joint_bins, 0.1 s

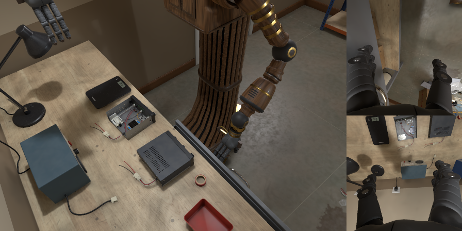R joints 107 -21 3 6 -109 -67, 688 20 728, 0 0 -100, 0 100 0, 126, tips 0 -75 145, 23 74 147, 0 74 147, -23 74 147. L joints -32 28 84 27 -35 -2, 251 443 16, 30 4 -95, -95 1 -30, 126, tips 0 76 145, 23 -75 146, 0 -75 147, -23 -75 146. Torso joints 937. Camera 795 880 1147, -34 -55 -76, -80 59 -8

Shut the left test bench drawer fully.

127 128 130 128 127 128 255 128 128 128 128 128 128 128 128 128 128 128 128 138 125 118 134 133 119 255 128 128 128 128 128 128 128 128 128 128 128 128 128
